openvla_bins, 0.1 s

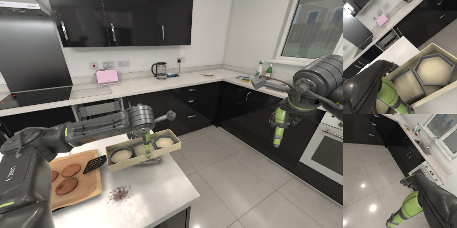R 328 59 451, 0 89 46, 52 -39 76, 96, tips 15 -12 123, 21 106 124, 4 106 125, -13 107 122, -28 104 102. L -116 129 594, 0 86 52, 44 46 -77, 96, tips 16 16 120, 21 -108 123, 4 -106 125, -12 -107 122, -28 -99 105. Base. Camera 1445, 0 -89 -46

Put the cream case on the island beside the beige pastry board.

128 128 128 128 128 128 255 128 128 128 128 128 128 128 128 128 128 128 128 128 128 128 143 136 118 128 127 128 249 128 128 128 128 128 128 128 128 128 128 128 128 128 128 128 128 128 128
